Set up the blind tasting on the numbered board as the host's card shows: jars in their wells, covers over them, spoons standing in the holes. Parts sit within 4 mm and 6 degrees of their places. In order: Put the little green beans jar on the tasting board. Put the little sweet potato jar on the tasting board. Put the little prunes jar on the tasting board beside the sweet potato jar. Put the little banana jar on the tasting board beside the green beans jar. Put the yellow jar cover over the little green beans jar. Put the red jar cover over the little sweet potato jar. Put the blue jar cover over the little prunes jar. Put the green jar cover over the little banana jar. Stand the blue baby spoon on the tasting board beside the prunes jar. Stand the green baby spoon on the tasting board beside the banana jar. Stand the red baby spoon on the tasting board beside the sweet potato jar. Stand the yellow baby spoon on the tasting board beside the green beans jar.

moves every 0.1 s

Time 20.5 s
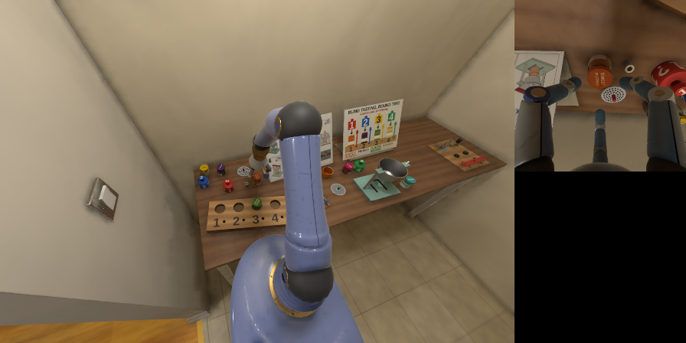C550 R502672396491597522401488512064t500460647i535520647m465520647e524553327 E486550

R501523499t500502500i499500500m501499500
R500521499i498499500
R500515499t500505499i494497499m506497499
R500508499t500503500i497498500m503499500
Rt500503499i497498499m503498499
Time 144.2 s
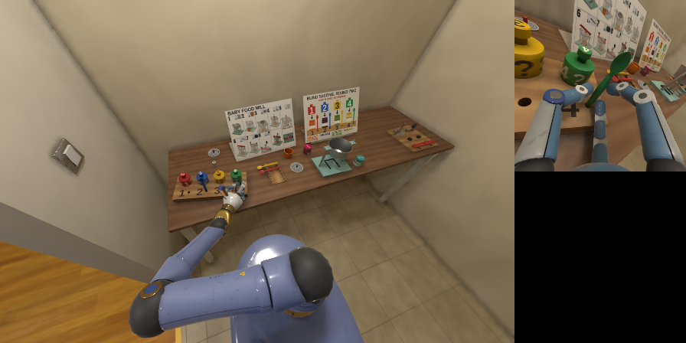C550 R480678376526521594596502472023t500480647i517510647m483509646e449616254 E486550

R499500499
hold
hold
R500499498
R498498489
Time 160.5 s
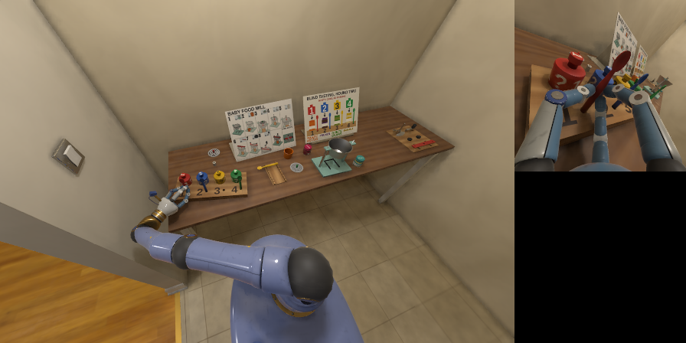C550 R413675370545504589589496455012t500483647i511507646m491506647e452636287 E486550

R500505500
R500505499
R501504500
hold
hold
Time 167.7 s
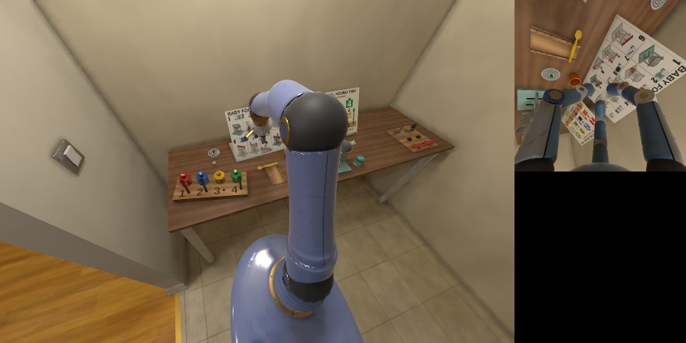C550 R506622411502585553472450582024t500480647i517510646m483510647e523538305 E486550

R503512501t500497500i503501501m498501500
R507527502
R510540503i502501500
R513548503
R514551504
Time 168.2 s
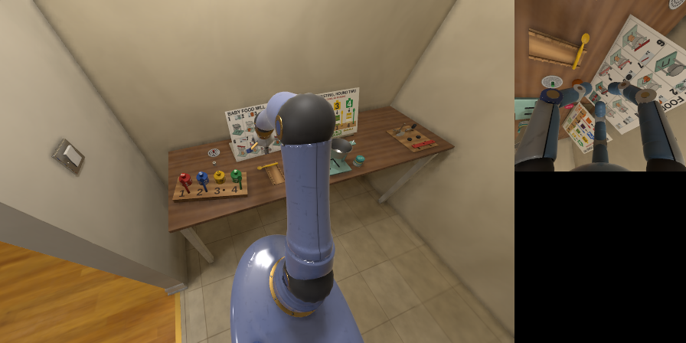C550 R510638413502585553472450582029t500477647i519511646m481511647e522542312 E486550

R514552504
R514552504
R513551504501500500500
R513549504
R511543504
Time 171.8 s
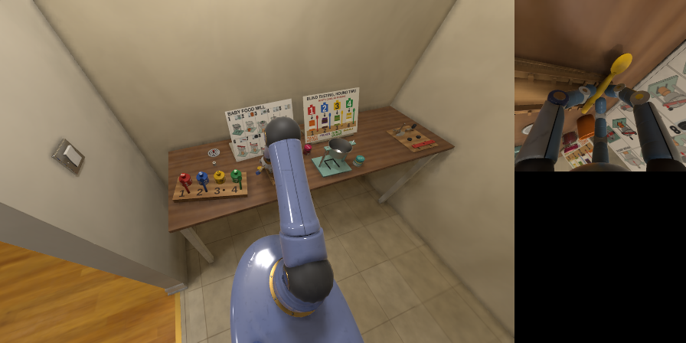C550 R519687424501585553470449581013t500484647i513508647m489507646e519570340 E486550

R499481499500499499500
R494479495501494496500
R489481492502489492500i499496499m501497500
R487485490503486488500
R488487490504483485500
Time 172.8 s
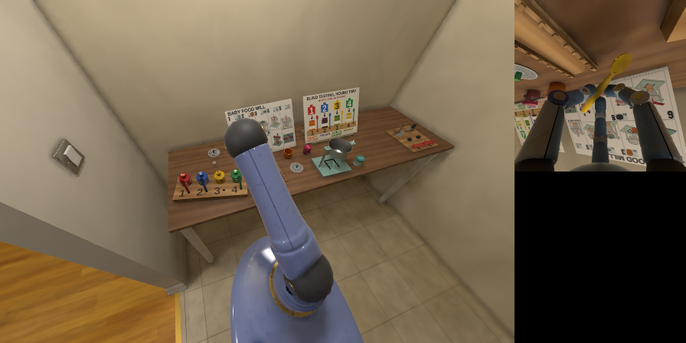C550 R509672416506578562421466551014t500484647i513508647m489507647e494561324 E486550

R489491491502484482500
R488490491502484482500
R489491491502484482500
R489490491502484481500
R489490492502484481500
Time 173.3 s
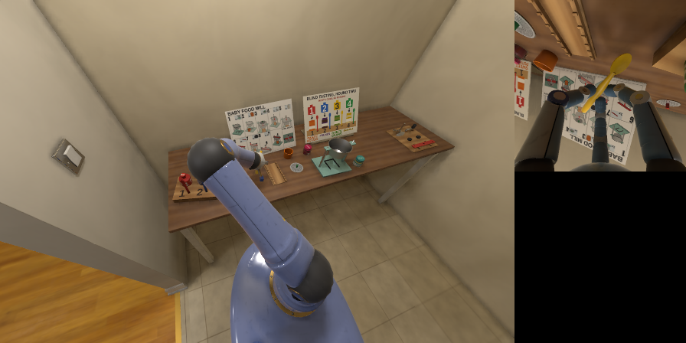C550 R502666410512572568402499517014t500484647i513508647m489507647e477565311 E486550

R489491492502485481500
R489491491501485481500
R488490491501485480500
R489491491501486480500
R488492491501486480500
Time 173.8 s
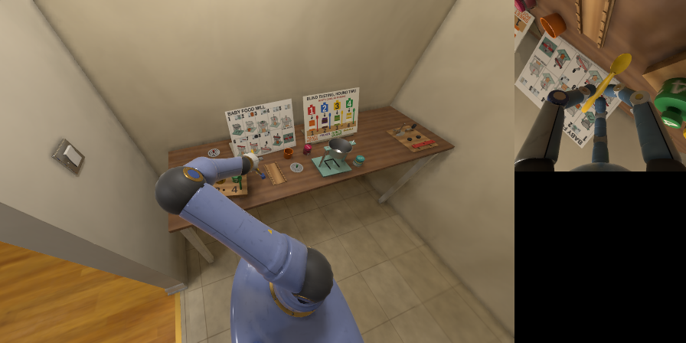C550 R496661405516565574407535489014t500484647i513508647m489507647e464572297 E486550

R488491491501486480500
R489491491501487479500
R488492491500487479500
R487493491500487479500
R488493490500488479500
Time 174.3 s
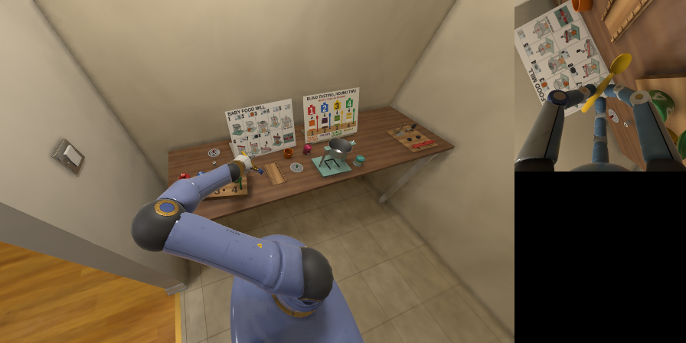C550 R489657400520558579434568467014t500484647i513508647m489507647e456580283 E486550

R488493490499488479500
R487494490499489479500
R487495490499489478500
R487496490499489478500
R487497490498489478500
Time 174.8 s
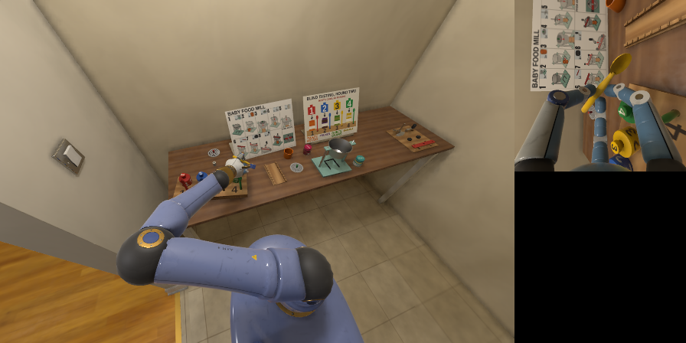C550 R483653395524551583471585456014t500484647i513508647m489507647e453585271 E486550

R486498490498490478500
R486499489498491477500
R486500489498491477500
R487501490498491478500
R487502490497491477500
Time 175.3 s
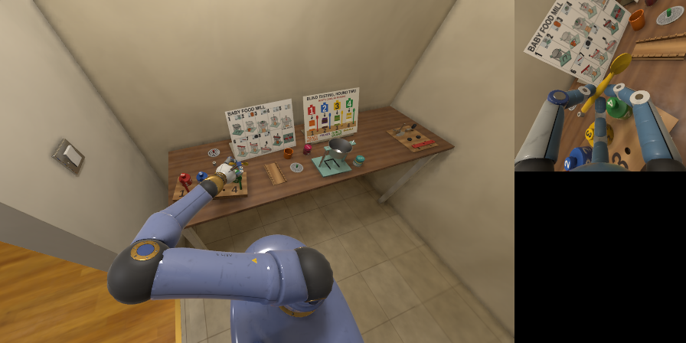C550 R475653389528542586518586452014t500484647i513508647m489507647e453584265 E486550

R487503489497492477500
R487504490497492478500
R486505490497493477500
R487505490497493477500
R488505490496493477500
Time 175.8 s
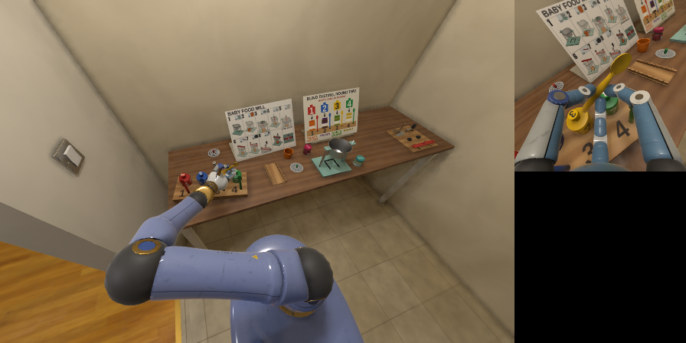C550 R467655383532533589563562454014t500484647i513508647m489507647e454582265 E486550

R488506490496494476500
R487507490496495477500
R488508490496495477500
R489508491496495478500
R489509492496496479500
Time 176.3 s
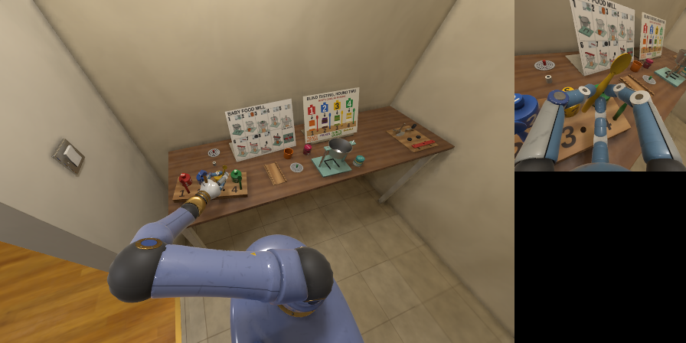C550 R461658377535524591588524459014t500484647i513508647m489507647e453584266 E486550

R492511494497497483500
R494513496498498486500
R497515498498499490500
R499516499498499494500
R500510500
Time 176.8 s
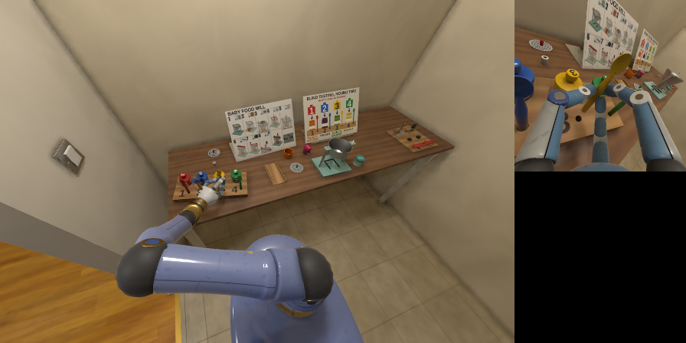C550 R458666375537519591593500462014t500484647i513508647m489507647e451591268 E486550

hold
hold
hold
R500501500500499500500
R500503500500498500500
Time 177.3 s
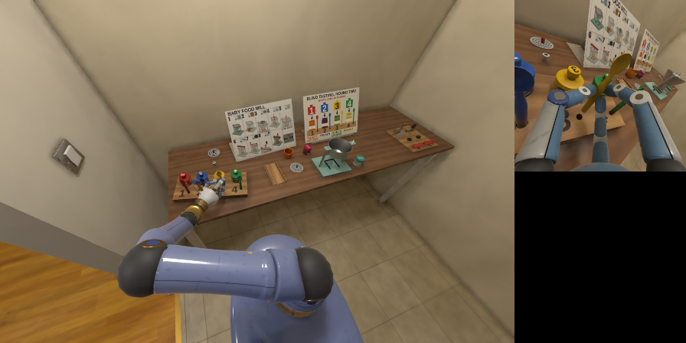C550 R458667375536519591593500463014t500484647i513508647m489507647e450592268 E486550

R500504499500497501500
R501505499499497501500
R501505499499497501500
R500505499500497501500
R501505499500497500500
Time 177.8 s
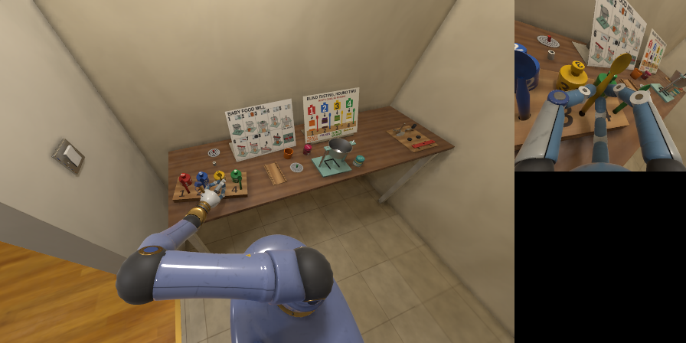C550 R458670375531520593595501469014t500484647i513508647m489507647e450594266 E486550

R501505499
R500505500500499501500
R500506500
R500506500
R500505500e499506498
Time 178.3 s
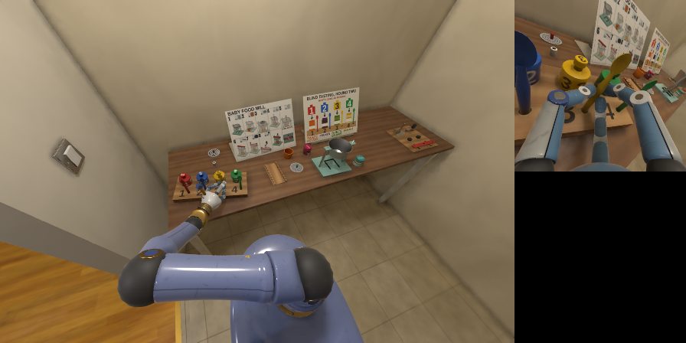C550 R458673375529521593595502470014t500484647i513508647m489507647e449597265 E486550

R500505500
R500505500
R501505500
R501505500
R500506500
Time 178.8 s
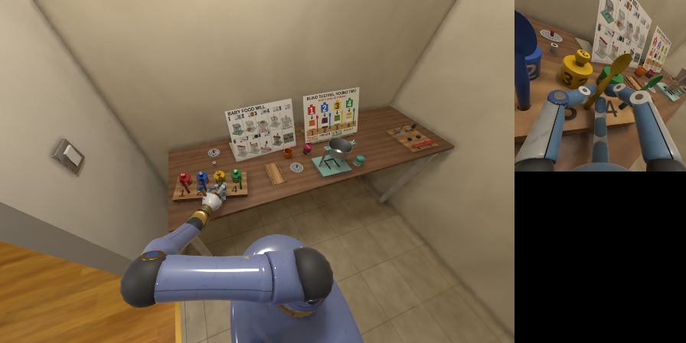C550 R458676375529521593595502470014t500484647i513508647m489507647e449600265 E486550

R500505500
hold
R500501500
hold
hold
Rt500504498i499498499m501498499
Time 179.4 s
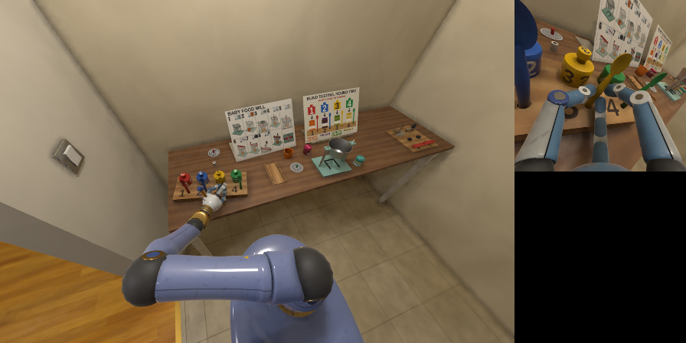C550 R458677375529521593595502470014t500484647i513508647m489507647e449601265 E486550

Rt500501500i500499500m500499500
Rt500499500i501500500m499500500
Rt500499500i501501500m498501500
Rt500498500i502501500m498501500
Rt500498500i503501500m497501500
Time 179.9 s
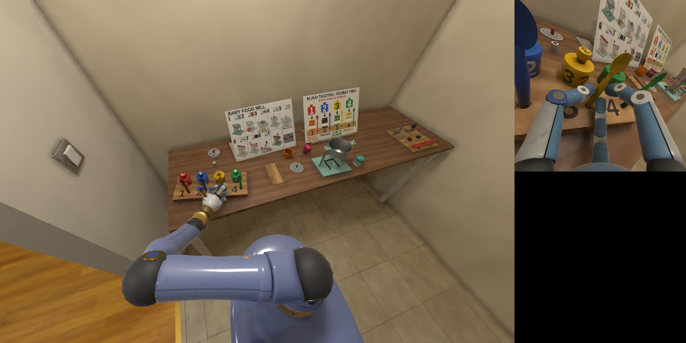C550 R458677375529521593595502470018t500482648i514509647m488508647e449601265 E486550

Rt500496500i504502500m496502500
Rt500498499i502501500m496502500
hold
Rt500501499m498501500
hold
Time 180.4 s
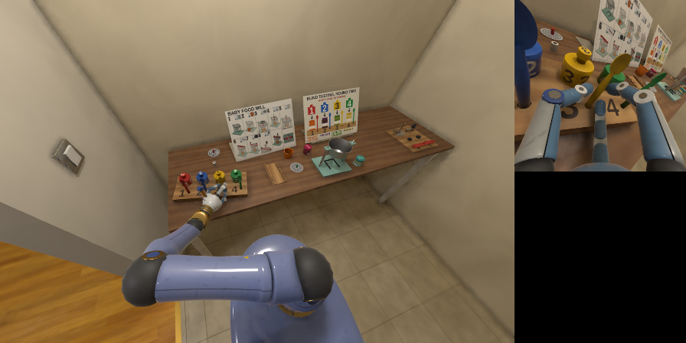C550 R458677375529521593595502470024t500480647i517510647m483510647e449601265 E486550

hold
hold
R500499499
R499499498
hold
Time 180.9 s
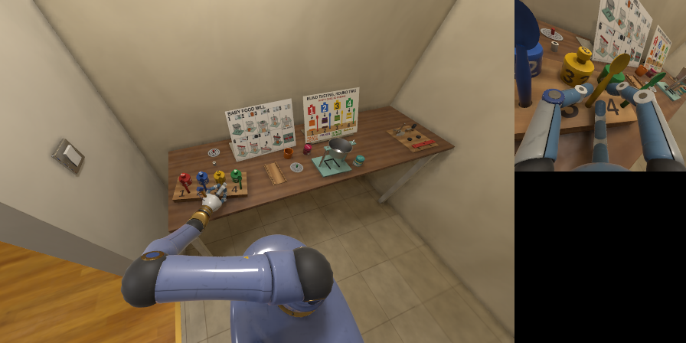C550 R457677374529521593595502470024t500480646i517510647m483510647e449601265 E486550

R500500500
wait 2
R497498489
R493496478499500500500t500497500i503501500m497501500
R492492477497500501500t500492500i508504500m492504500
R492489482494500502500t500487500i512507500m488507500
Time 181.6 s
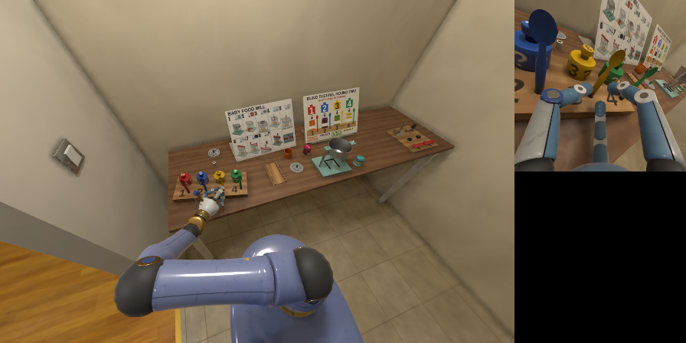C550 R455675367528523593595502470030t500477647i519511647m480511647e450596261 E486550

R490482488489500503500t500485500i514508500m487508500
R490474491485501504500i510506500
R493469493483501505500
R495469493483500505500
R500471492483500505500
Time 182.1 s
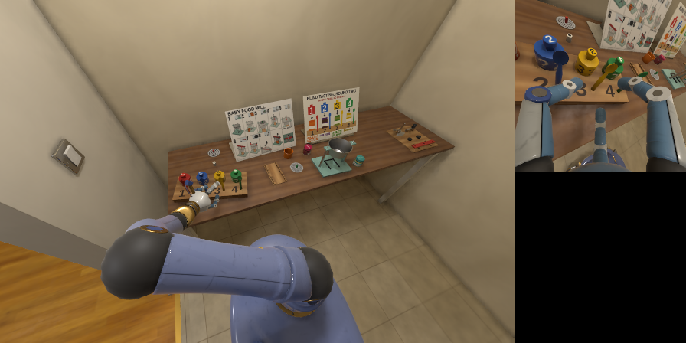C550 R450662361525549583596501470060t500462647i533519647m468519647e462567267 E486550

R504474492485501505500e535456516
R505479494489501503500
R505485494493501502500
R503492497
R501497500499500500500
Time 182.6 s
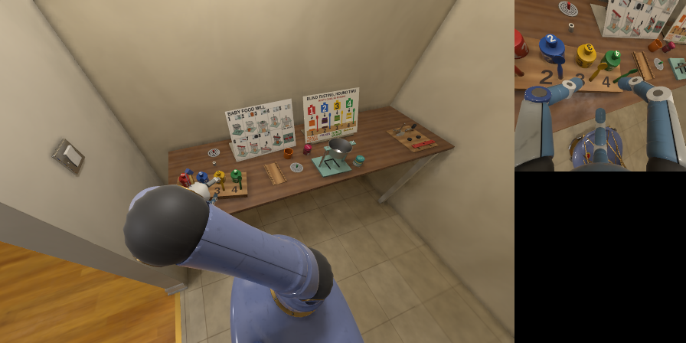C550 R452653357523564573595501469060t500462647i533519647m467519647e475551273 E486550

hold
R500500500
hold
hold
hold
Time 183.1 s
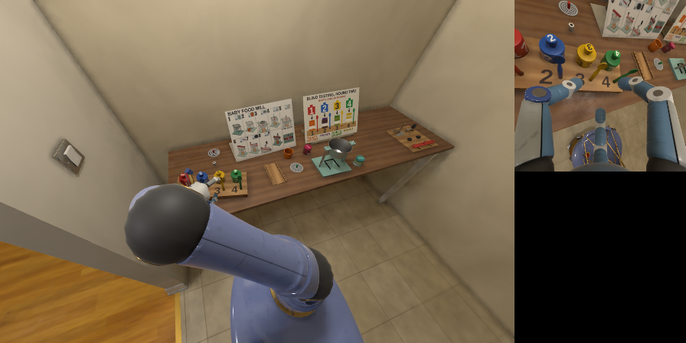C550 R452653357523564573595501470060t500462647i533519647m467519647e476551273 E486550

hold
hold
hold
hold
hold
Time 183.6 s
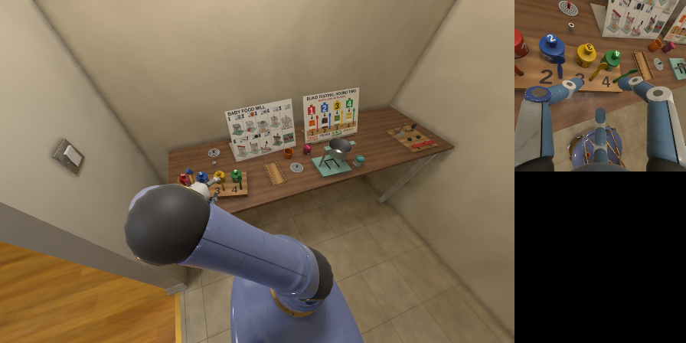C550 R452653357523564573595501470060t500462647i533519647m467519647e476551273 E486550

done
